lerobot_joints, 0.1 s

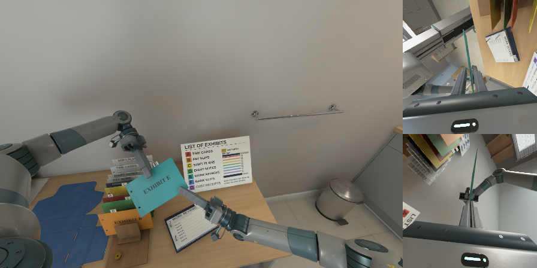R joints 52 14 -103 89 -130 -38 -132, 461 239 307, 6 95 32, -68 -19 71, 1. L joints 54 68 -60 89 130 -97 -40, 459 377 344, -40 -71 -58, 68 20 -71, 20. Torso joints 912. Base. Camera 138 34 853, 75 29 -59, 36 -93 0
{"right_j1.pos": 51.7, "right_j2.pos": 14.4, "right_j3.pos": -103.0, "right_j4.pos": 89.3, "right_j5.pos": -129.6, "right_j6.pos": -38.2, "right_j7.pos": -131.7, "right_grip.pos": 1, "left_j1.pos": 53.5, "left_j2.pos": 68.3, "left_j3.pos": -59.7, "left_j4.pos": 88.8, "left_j5.pos": 130.3, "left_j6.pos": -97.0, "left_j7.pos": -40.4, "left_grip.pos": 16, "t1.pos": 912.3, "forward.pos": 0.0, "left.pos": 0.0, "turn_left.pos": 0.0}

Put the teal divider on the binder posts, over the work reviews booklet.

{"right_j1.pos": 51.7, "right_j2.pos": 16.7, "right_j3.pos": -104.0, "right_j4.pos": 90.2, "right_j5.pos": -129.8, "right_j6.pos": -39.0, "right_j7.pos": -130.2, "right_grip.pos": 0, "left_j1.pos": 56.7, "left_j2.pos": 67.7, "left_j3.pos": -59.0, "left_j4.pos": 83.7, "left_j5.pos": 128.8, "left_j6.pos": -102.4, "left_j7.pos": -41.2, "left_grip.pos": 10, "t1.pos": 912.3, "forward.pos": 0.1, "left.pos": 0.0, "turn_left.pos": 0.0}
